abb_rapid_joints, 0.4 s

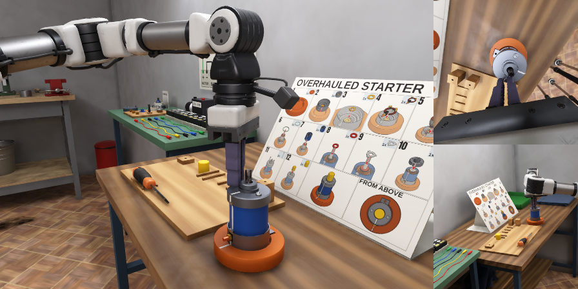R joints -17 101 89 109 80 87 -18, 614 -292 122, 0 0 -100, -96 -29 0, 8. Torso joints 607. Camera 241 -568 298, 74 63 -25, 64 -77 -2
MoveAbsJ [-17.0,100.6,89.1,108.6,79.7,87.3,-18.2], vmax, fine, tool0;
g_MoveTo 8.1;
Set_torso [607.4];

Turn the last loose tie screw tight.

MoveAbsJ [-16.8,98.8,87.8,107.9,80.8,89.2,16.0], vmax, fine, tool0;
g_MoveTo 0.0;
